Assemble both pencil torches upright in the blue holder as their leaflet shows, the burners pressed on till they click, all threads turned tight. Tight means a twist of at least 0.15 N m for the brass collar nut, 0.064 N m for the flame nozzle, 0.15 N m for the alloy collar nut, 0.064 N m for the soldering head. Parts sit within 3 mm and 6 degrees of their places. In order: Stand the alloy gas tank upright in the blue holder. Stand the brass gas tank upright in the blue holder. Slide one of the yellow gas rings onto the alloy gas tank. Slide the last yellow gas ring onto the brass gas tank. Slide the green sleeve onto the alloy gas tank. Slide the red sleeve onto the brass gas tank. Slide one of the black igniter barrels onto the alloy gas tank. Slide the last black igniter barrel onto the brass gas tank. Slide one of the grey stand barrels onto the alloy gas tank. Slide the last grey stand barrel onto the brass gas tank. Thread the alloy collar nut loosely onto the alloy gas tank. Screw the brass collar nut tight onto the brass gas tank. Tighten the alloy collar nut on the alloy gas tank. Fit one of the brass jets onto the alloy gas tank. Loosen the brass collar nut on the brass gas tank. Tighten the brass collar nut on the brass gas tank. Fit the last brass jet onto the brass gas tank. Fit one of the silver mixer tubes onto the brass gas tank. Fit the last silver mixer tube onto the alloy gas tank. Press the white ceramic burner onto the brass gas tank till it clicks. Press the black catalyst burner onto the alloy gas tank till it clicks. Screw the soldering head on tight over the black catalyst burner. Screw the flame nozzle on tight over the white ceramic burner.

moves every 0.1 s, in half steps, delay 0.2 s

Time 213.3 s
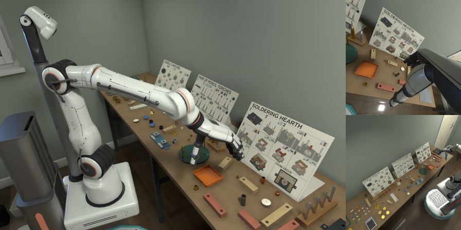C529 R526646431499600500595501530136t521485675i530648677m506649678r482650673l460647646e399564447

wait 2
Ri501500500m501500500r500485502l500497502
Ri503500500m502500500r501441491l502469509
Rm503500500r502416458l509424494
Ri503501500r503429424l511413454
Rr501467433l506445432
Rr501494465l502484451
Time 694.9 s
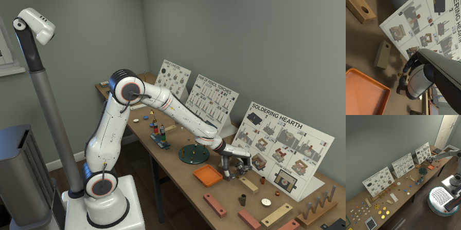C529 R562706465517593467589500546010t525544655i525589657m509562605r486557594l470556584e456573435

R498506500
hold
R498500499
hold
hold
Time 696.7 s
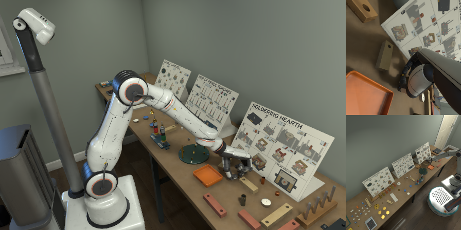C529 R562708466517593467589500546000t524551655i526581657m509561605r486557594l470556584e457573436

R500494498t500503499i500497499r500500496
R500488498t500502500i500498500m500500495r499500496l501501496
R500474498l500501497
R500462498m500501497r499501497
R500448498i500499500m500501499
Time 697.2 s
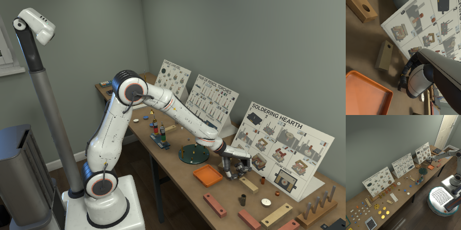C529 R562707465517593467589500546000t524553654i526579656m509561599r486557588l470556579e456573435

R500436498r500501499
R496426501500498500500t500501500
R489426505t500502500i500498500
R477430516500498500500
R464442529500494500500i500498499
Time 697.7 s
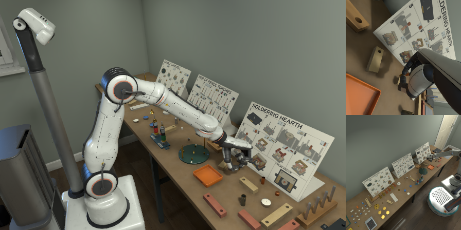C529 R562691466518593467588499547000t524553654i526579656m509562597r486558586l470557578e446568430

R449456543498492500500t501503499i501497499m500500499r500501499
R432472558499490502500l500501499
R421480571500488502500m500500498r500501498
R415482574500486502500i500496498l501501498
R417482574500486502500l501500499
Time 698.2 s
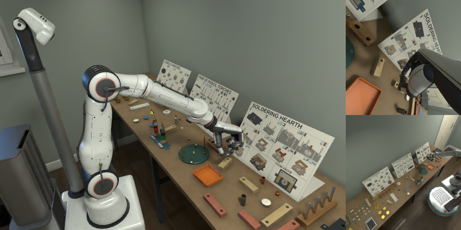C529 R551679475520593468585499552000t524553655i526579657m509562596r486559586l469557578e436565428

R413482575500486502500m500501499
R413484575500486502500
R414482577501486504500
R416482576501486504500
R415482574501486504500
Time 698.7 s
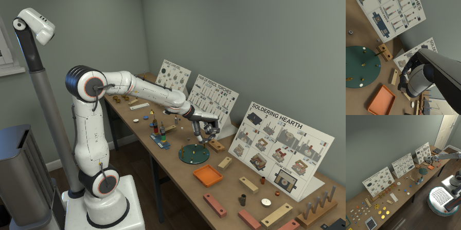C529 R529674496525592471578499563000t525553655i526578657m509563594r486559584l470558576e426564425

R415482574500486502500
R417482574500486502500
R417482574501486504500
R416482576501486504500
R415482574500486502500
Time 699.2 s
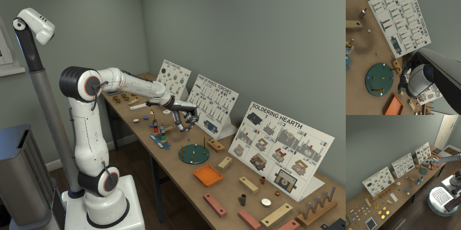C529 R504668519529592474568499573000t525553655i526578657m509563594r486559584l470558576e423564425

R415482574500486502500
R417480574501486504500
R418480576503486503500
R417482574502486501500
R415482574500486502500
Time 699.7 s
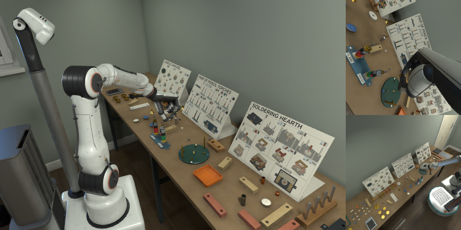C529 R483663539531592477559500581000t525553655i526578657m509563594r486559584l470558576e423564430

R424482568500486502500
R436486559502488501500
R454496540502492501500
R471512526
R487526514500498502500
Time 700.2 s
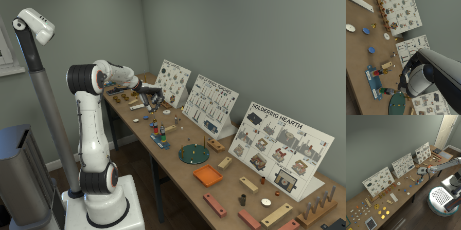C529 R462659558534592482548500588000t525553655i526578657m509563594r486559584l470558576e421566440

R497532505t500503499i501497498
R500526498502498501500t500502499m500499501
Rm500499502r500500501l500499501
R500500498
hold
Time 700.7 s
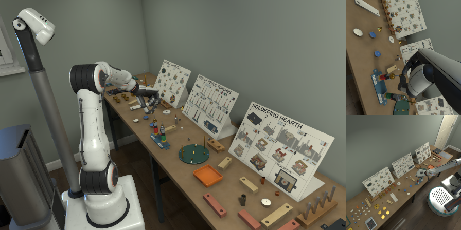C529 R458666562533593483546500589000t524553655i526578657m509562594r486559584l470558576e421567444

hold
hold
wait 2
R503498497506500507500
R505498497512500514500
R507496496514500515500
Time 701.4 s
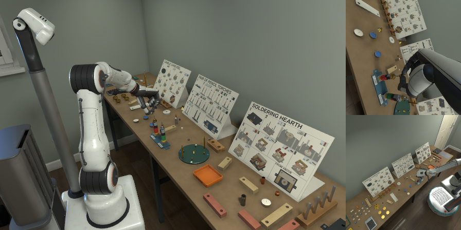C529 R458666562533593484546500589000t524553655i526578656m509562596r486559585l469557577e421567444

R505498497513500511500
R503498497508500506500
hold
hold
hold
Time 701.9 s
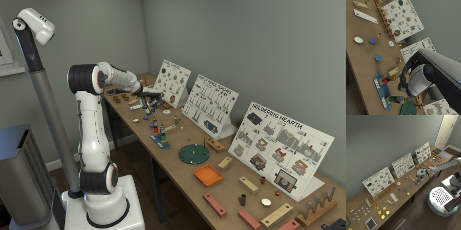C529 R459666562523597492546496589000t524553655i526578656m509562596r486559585l469557577e422566439

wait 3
R506502499502500501500
R510506500
R510506500
R506506501500500502500
hold
R501500498
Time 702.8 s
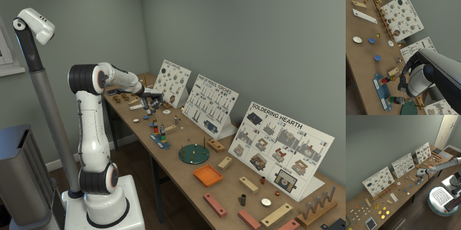C529 R460667563523597493546496589000t524553655i527578656m509562596r486559585l469557577e423566440

hold
hold
hold
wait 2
R501500498
R504500499
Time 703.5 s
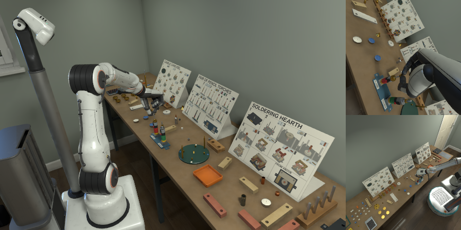C529 R461668563522597493546496589000t524553655i527578656m509562596r486559585l469557577e423566440

hold
hold
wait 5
R497502497
R497504497
R498502499
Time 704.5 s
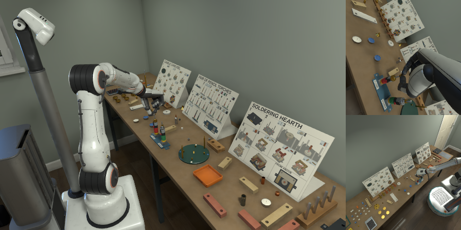C529 R461668563522597493546496589000t524553655i526578656m509562596r486559585l469557577e423566440

hold
hold
hold
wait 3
R500508498
R500518498
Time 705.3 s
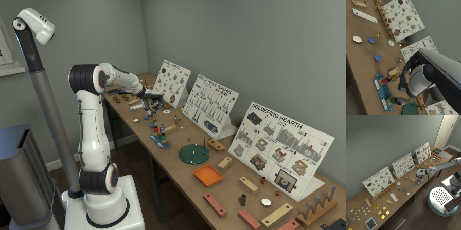C529 R461669563522597493546496589000t524553655i527578656m509562596r486559585l469557577e423566440

R500522498
R500520498
R501516498
R501514498
R500508498
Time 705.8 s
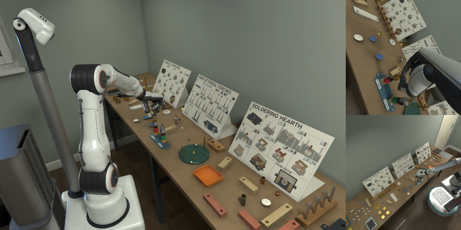C529 R460673563522597493546496589000t524553655i527578656m509562596r486559585l469557577e423567442

R500502498
hold
hold
Rt501502499i500499499
R500496498t499500500i500499500
Rt500499500i500501500
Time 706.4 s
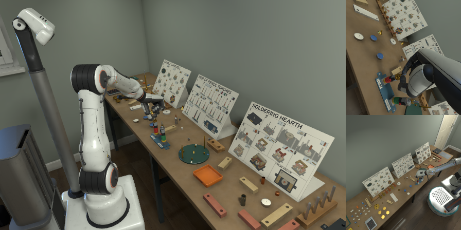C529 R461675563522597493546496589000t524552655i527578656m509562596r486559585l469557577e423567443

R500494498t500498500i500502500
R501476498t501497500i500503500
R501452498t500493500i499508500m500500503r500500503l500500502
R501436498500502500500i499508500m500498505r500499506l501499505
R503434497i499507500m499500507r500499507l501499506
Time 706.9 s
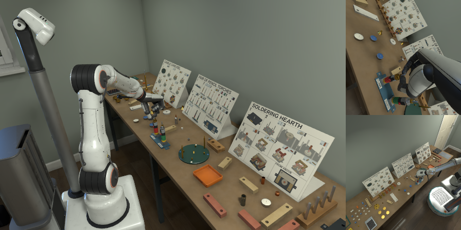C529 R461673563522597493546496589000t524551655i526580656m509562596r486559585l469557577e423567442

R515454492498508500500i499503500m499500506r500498504l501499504
R530476489498516499500r500500503l500500502
R551496483495528497500m500501503r500500502l500500501
R570508477495538495500
R590514472492548494500
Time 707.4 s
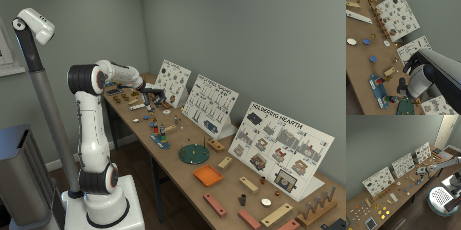C529 R465660561522597490554496584009t524545655i525589657m509561604r486557593l470556584e423566440

R605516468490556494500
R609518467488558495500
R605520468488556495500
R590530472489546497500
R572546476491538496500
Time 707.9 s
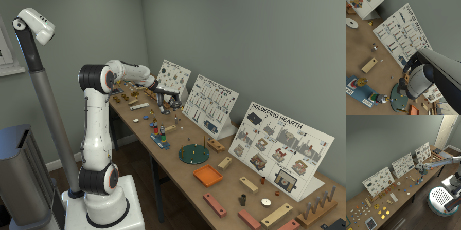C529 R491664552516595473587499549010t524545655i525589657m509562605r486557594l470556584e430572455

R553564481493528496500
R536580487495518497500
R521588493497510497500
R507590496
R500588498
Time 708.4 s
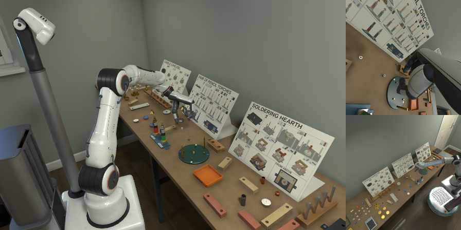C529 R507680547507593464598501522010t524545655i525589657m509562605r486557594l470556584e438581468

R500584498
R500566498
R498544499
R498522499
hold
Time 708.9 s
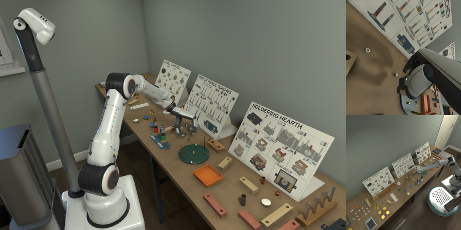C529 R507702547508593463598500522010t524545655i525589657m509562605r486557594l470556584e440587475

hold
hold
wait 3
R506504499
R512510499
R510514500
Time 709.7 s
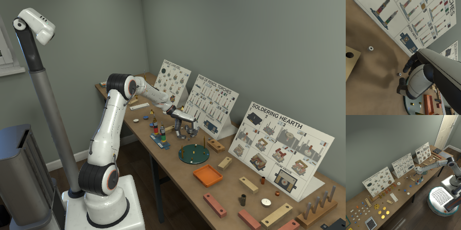C529 R507704547508593464598500522010t524545655i525589657m509562605r486557594l470556584e440587475

R504514501
R500508500500500500500
hold
hold
hold
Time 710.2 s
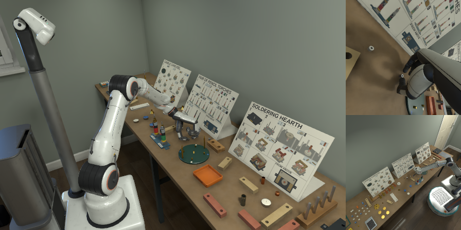C529 R509707547508593463598500522010t524545655i525589657m509562605r486557594l470556584e442589477

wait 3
Rt500505499i500495500
hold
Ri500495500
Rt500503500i501495500
Ri501495500
Rt500502500i501495500
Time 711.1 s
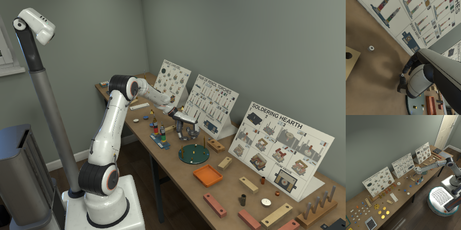C529 R509707547508593463598500522003t524549654i525585657m509562605r486557594l470556584e442589477

Rt500503500i500495500
Rt500500499i500499499
Rt500501499i500498498m500500497r500500497l501500498
Rm500499495r500500496l501501496
R500494498t500503499i500497499r500500496
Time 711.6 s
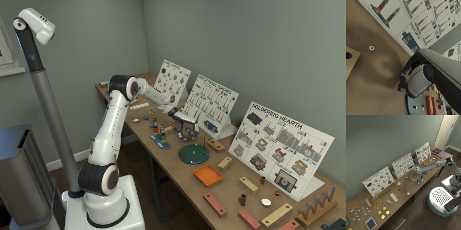C529 R509707547508593463598500522000t524551655i526580657m509562605r486557594l470556584e442589477

R500486498m500500495r500500496l500501497
R500474498t501503500r499501497l500500498
R499460496i500499500m500501497r499501497l500500498
R499440496i500499500
R499414496t500501501i500499501m500500508r500499507l500499506
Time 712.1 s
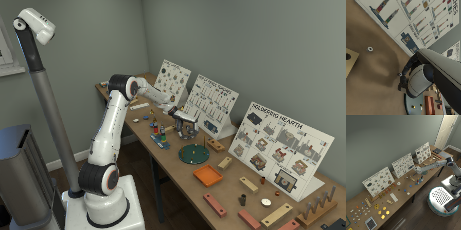C529 R509704547508593463598500522000t524553654i526577656m509562598r486558588l470557579e441587475

R497394497500502500500t499504500i500497501r500499507
R492388494500504500500
R482400494498506500500t500505500
R482442494498506500500t501501500i501498499m499500500l501500500
Rt501502499i501497498m500500496r500501496l501500497
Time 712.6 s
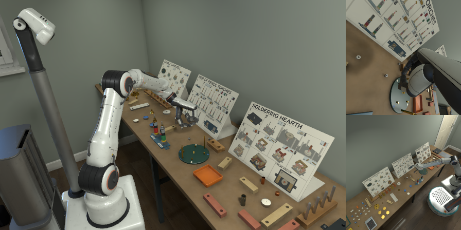C529 R508681547508593464598500521000t524556654i526575657m509562605r486557593l469556584e438581468

R500502498m500499495r500500496l501501496
Ri500497499m500500495r500500496
Ri500497499m500500496r500501496l500501497
R500506498t500501499i500498499r500501498
R502524500t500497500i499504500m500500501r500500501l500499500
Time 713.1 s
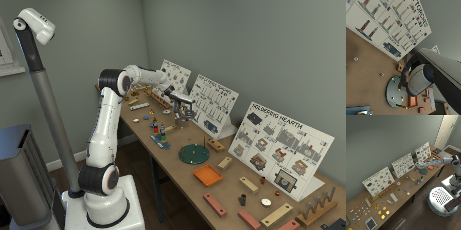C529 R506674547507593463598500518000t525557654i527575657m509561601r486557590l470557581e437580467

R502548500500498500500t500491500i499511500m500500503r500500503l501498504
R504574501500496500500t500489501i498513500m500501505r500500503
R504588501502496500500t500491500i499510500m500500503r500500503
R504590501502496500500m500500503r500500503l500500502
R504578501502496500500m500500502
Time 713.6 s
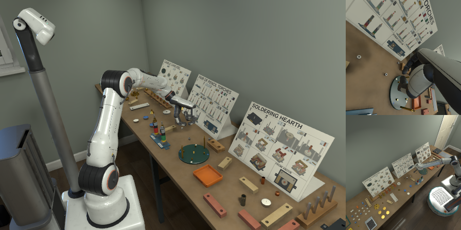C529 R507687547507593463598500520005t524548655i525586657m509562603r486558591l470555583e439584471

R502556501r500500502
R500534498
hold
R500500498
hold
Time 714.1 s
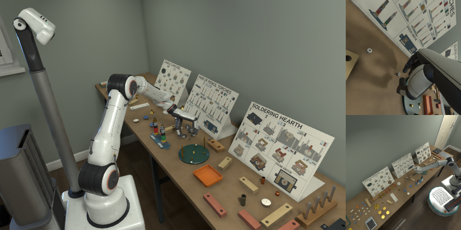C529 R508704548508593463598500522010t524545654i525588657m509562605r486557594l470555585e441588476

hold
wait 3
R504504501
R511512503
R509516502
R504516499
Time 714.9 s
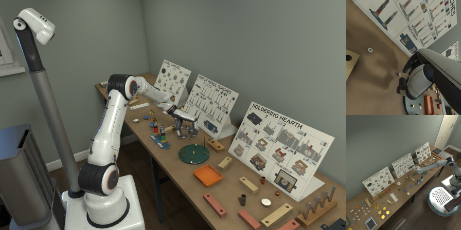C529 R509705548508593464598500522010t524545654i525588657m509562605r486557594l470555585e442589477

hold
R500500498
hold
hold
hold
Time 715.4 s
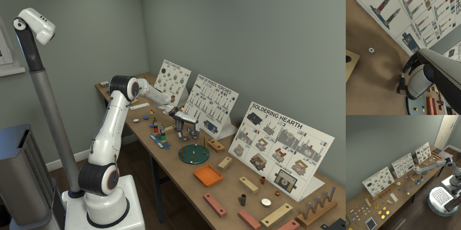C529 R510707549508593464598500522010t524545654i525588657m509562605r486557594l470555585e442590478

hold
hold
R496498501
R494498501
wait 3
Rt500505500i500495500
hold
Rt500505500i500495500
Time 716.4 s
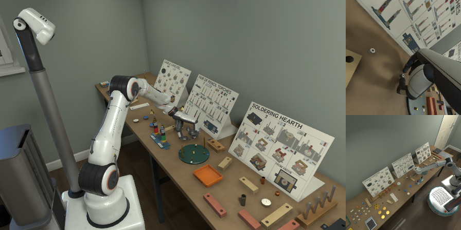C529 R509707549508593464598500522009t524545654i525588657m509562605r486557594l470555585e442590478

Rt500503500i501495500
Ri501495500
Rt500502500i501494500
Rt500499500i500499499
Rt500501499i500498498m500500497r500500497l501501497
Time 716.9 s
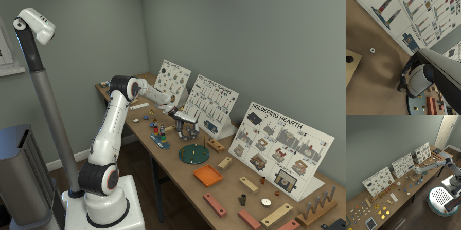C529 R509707549508593464598500522000t524551655i526581657m509562605r486557594l470555585e442590478

R500496498m500499495r500500496l501501496
R500490498t501504499i501497499r500500496
R500484498t501504499m500500495r500500496l500501496
R499480496t500503499i500498500m500500496r500500496
R499468496r500501496l500501497
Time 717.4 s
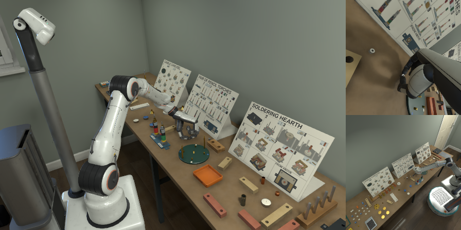C529 R509707549508593464598500522000t524551654i526579656m509562601r486557590l470556581e442590478

R501448496m500500498
R495432497m500501499
R484426500i500498499
R464428505498504500500
R441430512498506500500
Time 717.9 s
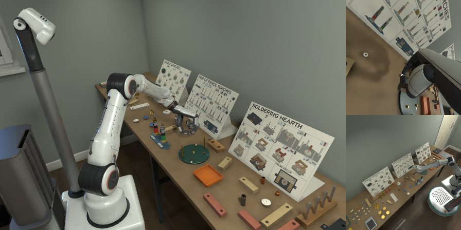C529 R509696549508593464598500522000t524552654i526579657m509562596r486558586l470557577e441586474

R424432519498508500500
R415432521498508500500
R412432519498508500500t501503499
R410430520498508500500r499501499
R411430522499510502500m500500499l500500499
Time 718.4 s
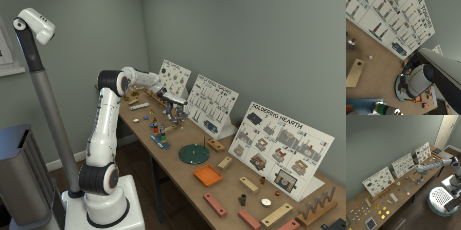C529 R491675554507593464599499516000t524552654i526578656m510563596r486558586l470557577e431581470

R411430522499510502500r499501498
R416434520499508502500i500497499
R424444519497508503500
R438462515497506503500
R453484511499504502500
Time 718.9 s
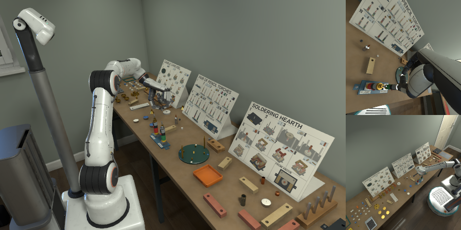C529 R469658559504593464600499509000t525552654i526578657m510563595r485559584l469557576e425582472

R472514505
R486544501498502500500
R494554499i500498500
R498546499r500500501
R501528496m499500501l501500501
